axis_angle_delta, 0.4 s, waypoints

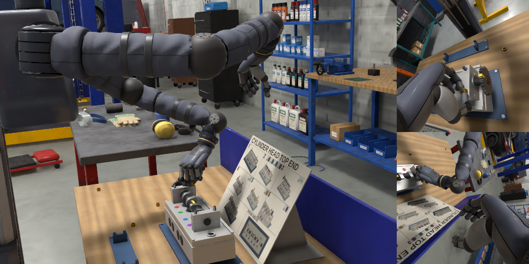R 641 -51 1234, 37 12 -92, -38 92 -4, 44, tips 15 17 124, 21 76 126, 4 76 125, -12 77 122, -27 78 110. L 473 109 924, 0 0 -100, 92 39 0, 2, tips 20 -34 107, 18 -58 109, 6 -45 63, -10 -42 56, -22 -41 51. Base. Camera 54 -1274 1452, 30 92 -23, 95 -32 -5

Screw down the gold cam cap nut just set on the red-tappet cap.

right position: -0.1 0.1 0.0; gripper: 4.4; thumb: 0.0 0.0 0.0; index: 0.0 0.1 0.0; middle: 0.0 0.1 0.0; ring: 0.0 -0.1 0.0; little: 0.0 0.0 0.0
left position: -0.2 0.2 -0.1; rotation: 0.01 0.00 -1.00 23.9; gripper: 0.0; thumb: 0.0 -2.0 -1.3; index: 0.5 2.1 -1.5; middle: 0.0 0.0 0.0; ring: 0.0 -0.1 0.0; little: 0.0 0.0 0.0
base: 0.0 0.0 0.0
